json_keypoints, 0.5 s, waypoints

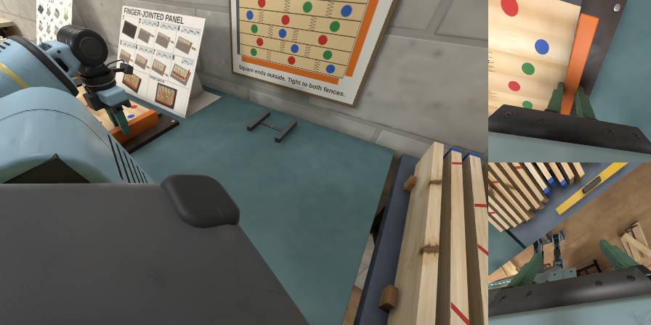R 306 -306 1158, 0 0 -100, 0 -100 0, 110. L 164 669 900, 0 0 -100, 37 -93 0, 23. Base. Head 57 44. Camera 182 69 1241, 39 61 -69, 84 -54 0
{"right": {"points": [305.6, -305.7, 1277.6, 305.6, -240.7, 1157.6, 305.6, -370.7, 1157.6]}, "left": {"points": [164.4, 668.8, 1020.3, 172.0, 649.5, 900.2, 156.4, 689.1, 900.4]}, "base": [0.0, 0.0, 0.000], "head": [0.998, 0.765]}

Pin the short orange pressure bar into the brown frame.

{"right": {"points": [305.3, -305.6, 1277.9, 305.4, -240.6, 1157.9, 305.4, -370.6, 1157.9]}, "left": {"points": [164.6, 668.6, 1020.3, 176.0, 639.8, 900.1, 152.6, 698.9, 900.5]}, "base": [-0.2, 0.1, 0.000]}
